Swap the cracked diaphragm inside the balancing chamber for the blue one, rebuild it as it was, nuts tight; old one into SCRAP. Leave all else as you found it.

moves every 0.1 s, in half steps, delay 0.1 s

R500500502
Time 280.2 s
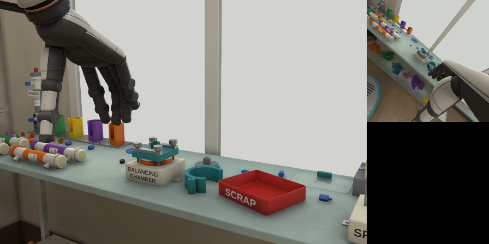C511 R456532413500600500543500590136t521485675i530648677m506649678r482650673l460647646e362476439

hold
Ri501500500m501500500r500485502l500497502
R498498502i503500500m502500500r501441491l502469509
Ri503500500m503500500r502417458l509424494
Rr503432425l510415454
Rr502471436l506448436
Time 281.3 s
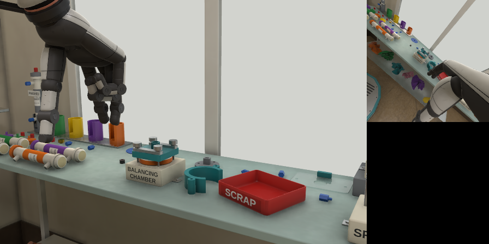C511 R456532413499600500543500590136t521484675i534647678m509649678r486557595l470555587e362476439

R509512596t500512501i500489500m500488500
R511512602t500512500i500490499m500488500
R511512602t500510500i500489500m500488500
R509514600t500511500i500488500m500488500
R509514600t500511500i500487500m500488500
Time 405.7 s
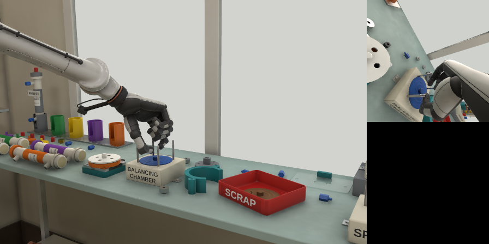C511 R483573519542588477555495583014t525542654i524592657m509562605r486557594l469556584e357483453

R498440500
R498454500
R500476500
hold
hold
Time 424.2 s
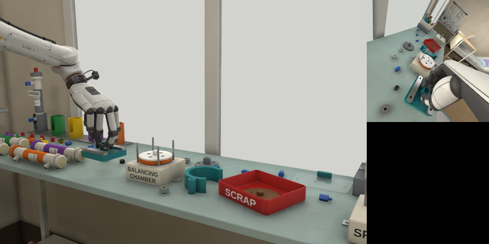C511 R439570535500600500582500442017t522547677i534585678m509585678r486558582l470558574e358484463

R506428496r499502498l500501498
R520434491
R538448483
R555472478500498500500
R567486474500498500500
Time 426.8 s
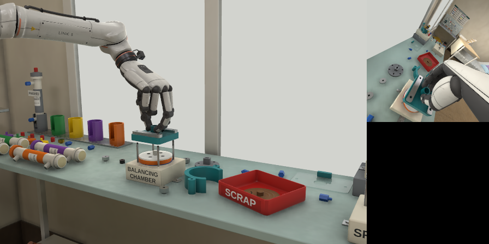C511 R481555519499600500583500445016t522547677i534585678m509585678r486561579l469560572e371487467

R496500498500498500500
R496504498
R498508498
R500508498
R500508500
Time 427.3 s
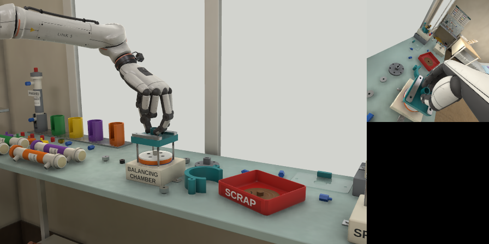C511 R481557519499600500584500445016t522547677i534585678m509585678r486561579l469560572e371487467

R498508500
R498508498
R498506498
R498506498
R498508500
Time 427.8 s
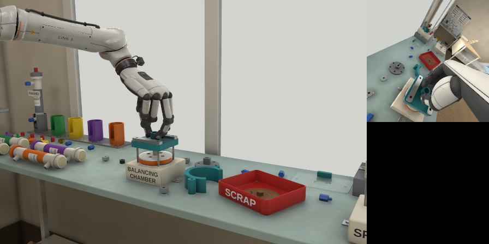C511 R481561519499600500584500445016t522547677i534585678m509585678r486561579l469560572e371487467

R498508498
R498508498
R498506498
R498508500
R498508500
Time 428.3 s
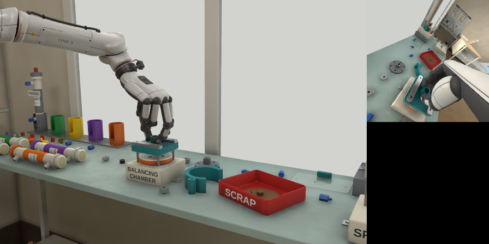C511 R481564519499600500584500445016t522547677i534585678m509585678r486561579l469560572e371487467

R498508498
R498506498
R498506498
R498508498
R500508498
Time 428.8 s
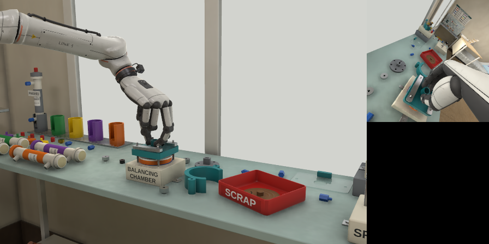C511 R481567519499600500584500445016t522547677i534585678m509585678r486561579l469560572e371487467

R500506500
R498500500
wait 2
R498500498t501512497i498493498m500494498
Rt500499500i500499500m500499500
Ri500501500m500501500
Rt500499500i500502500m500502500
Rt500499500i500502500m500502500
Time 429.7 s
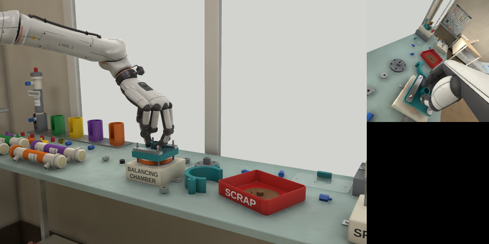C511 R481568519499600500584500445021t522544677i535587678m509586678r486561579l469560572e371488467

Rt500498500i500502500m500503500
Rt500492500i499509500m500509500r500498505l501498505
Rt499494500l500498504
Ri499505500m500505500r500498510l501497508
Rl500499505
Rr500500505l500501504
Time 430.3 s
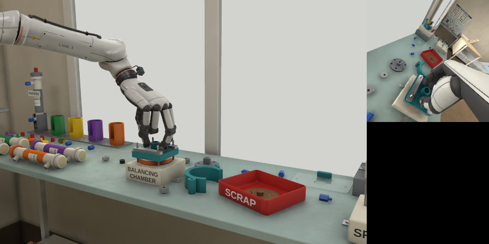C511 R481568519499600500584500445036t521538677i534596678m509595678r486558588l469557579e371488467

Rr500500503l500500502
R500490500r500500503l501500502
R500474500
R498460498r500499502l501499502
R498452498
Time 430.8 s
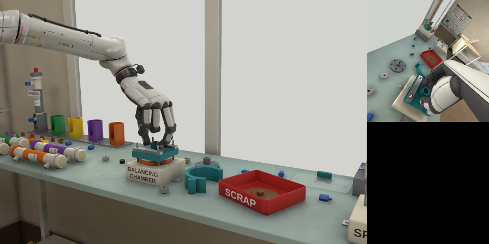C511 R481565519500600500584500445036t521538677i534596678m509595678r486558593l469557583e371487467

R498458498
R498480498l500500501
hold
hold
hold
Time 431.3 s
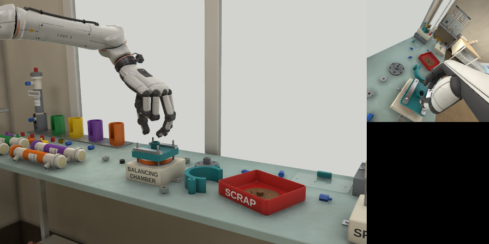C511 R481558519499600500584500445036t521538677i534596678m509595678r486557594l469556585e371487467

hold
R507498458500480498500
R514498418500462498500
R517496396502454500500
R517498398502454500500
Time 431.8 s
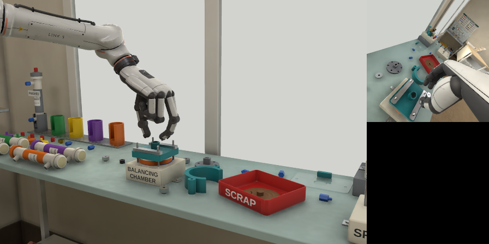C511 R483558505499600499594501466036t521538677i534595678m509595678r486557594l469556585e363484458

R515508406502454498500
R512520414500450498500
R510538434500452498500
R507552454500456496500
R505564470500458496500
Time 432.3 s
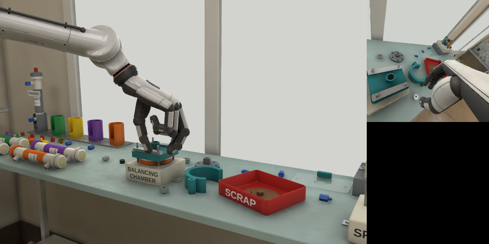C511 R487567485499600500599501511036t521538677i533595678m509595678r486557594l469556585e356483451

R502574484502460498500
R502576492502464498500
R502546498500480498500
R500512500500494498500
R498498500
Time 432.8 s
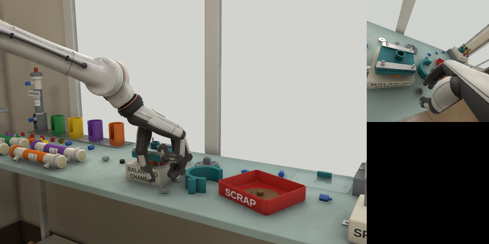C511 R487581483500600499594500535036t521538677i533595678m509595678r486557594l469556585e361483451

hold
R500504502
R504518512
R505532518
R504532514
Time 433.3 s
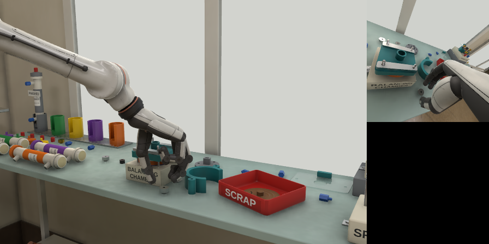C511 R488584485500600500594500535036t521538677i533595678m509595678r486557594l469556585e363484451

R502526506502500500500
R500522500
R498520498
hold
R498502500
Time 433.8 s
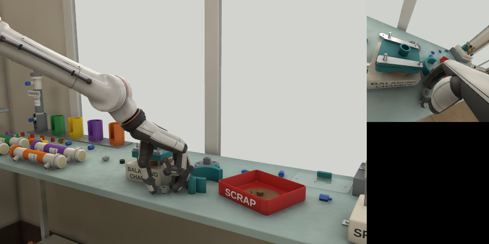C511 R488590486500600501594500535036t521538677i533595678m509595678r486557594l469556585e366484452

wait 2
Rt500504500i500495500m500497500
Rt500506500i500494500m500495500
Ri500494500m500495500
Rt500506500i500494500m500495500
Rt500505500i500494500m500495500
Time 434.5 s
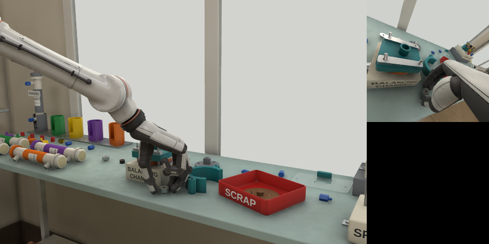C511 R488590486500600501594500535026t521542677i534589678m509590678r486557594l469556585e366484452

Rt500506500i500493500m500495500
Rt500506499i500493499m500495500
Rt500502499i500499499m500495500
Rt500504499i500497499m500499500
Rt501509498i499495499m500499499r500500498l501500499
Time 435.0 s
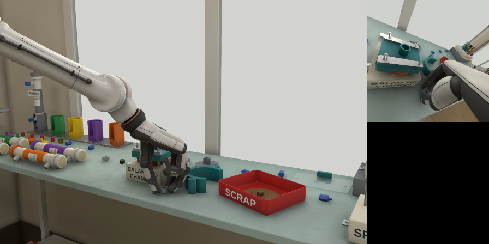C511 R488590486500600501594500535017t521545677i534583678m509584678r486557594l469556585e366484452

Rt501512497i499493498m500498498r500500496l501500496
Rt501513497m500496498r500500496
R500498500r500500496l501501496
R500490500r500500496l501501496
R500472500500502500500i498493498r500500496
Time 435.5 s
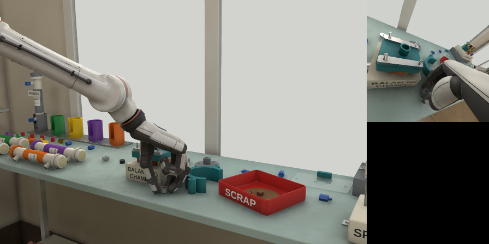C511 R488590486500600501594500535015t521547677i535583678m509584678r486557589l470557580e365484452

R500436500500512500500t502511497r500501496l500501497
R498408500500522500500r500501496l500501497
R498394502500526498500
R496402510498526500500r499501497l500501497
R489416538498530502500
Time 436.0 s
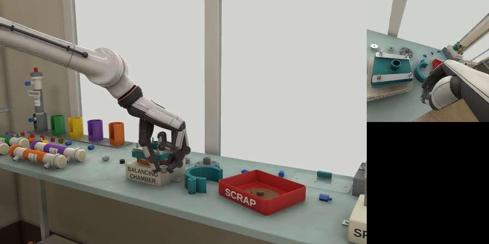C511 R488570487500600501598499519015t521547677i534583679m509584678r486557583l470558575e357483451

R484442566498532502500r499502498l500501498
R480472587498530500500
R478492587500524500500
R484500558500514500500r500502499
hold
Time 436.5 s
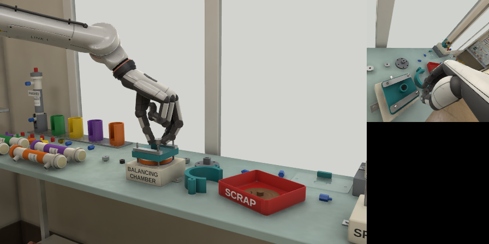C511 R484560503500600500600500495015t521547677i534583679m509584678r486559581l469559573e358483453

R500500500
hold
hold
hold
R498500500
R498504502
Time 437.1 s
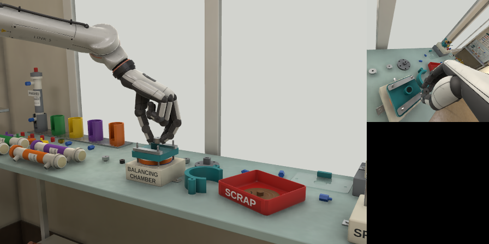C511 R484560506500600500600500493015t521547677i534583679m509584678r486561580l469559572e359483454

R498506502
R498508500
R498508500
R500508500
R500508500
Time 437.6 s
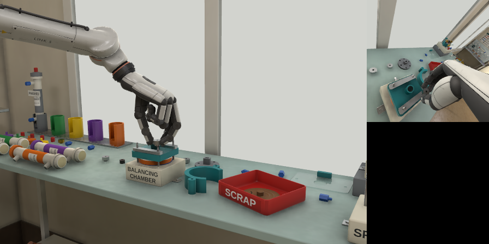C511 R484562506500600500600500493015t521547677i534583679m509584678r486561580l469559572e360483454

R498508498
R498508498
R498508500
R498506500
hold
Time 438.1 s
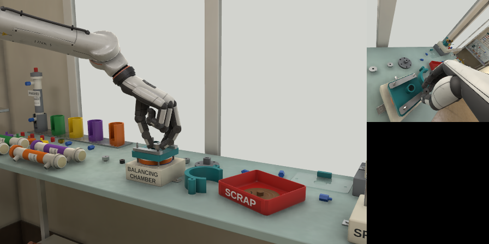C511 R484565506500600500600500493015t521547677i534583679m509585678r486561580l469559572e360483455

hold
R498498500
Rt503511497m500495497
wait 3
Rt501507499i499495499m500497499
Rt500502500i500499500m500499500
Rt500499500i500501500m500501500
Rt500499500i500501500m500501500
Rt500498499i500502499m500502499
Rt500497500i500502500m500502500
Rt500494500i499509500m500507500r500499502l500499502
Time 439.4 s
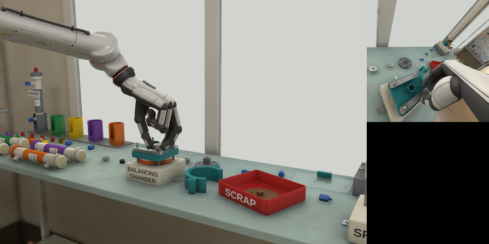C511 R483565506500600500600500493020t521545677i535586679m509587678r486561580l469559572e360483455

Rt500493500i499511499m500511500r500498506l500499504
Ri499507499m500508500r500499505l500498504
Rm500502500r500498509l501498508
Rm500498500l501498506
Rr500499506l500501504
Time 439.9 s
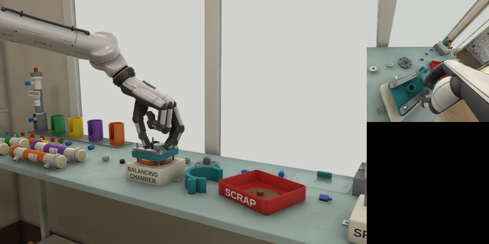C511 R483565506500600500600500493036t521538677i533595678m509596678r486557590l469556581e360483455

R502500498r500500503l500500502
R510500496
R520502503
R529502521l501499501
R537500529
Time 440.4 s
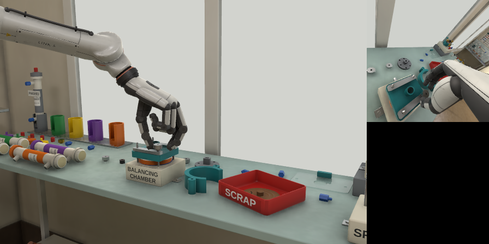C511 R487566507500600500600500493040t520533677i533595678m509595678r486557593l469556584e364484457

R548498513t502505499
R548500483t501508498
R527500455t498509498
R500498444t495506499
R467498455t492500500
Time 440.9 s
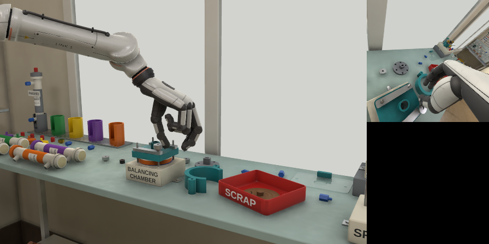C511 R496565503500600500600500493029t525545675i533595678m509595678r486557593l470555584e369485458

R448502483500498500500t493496501
R450500515t496493502
R467500541t499491502
R497500552t503492502
R527500543t508497501
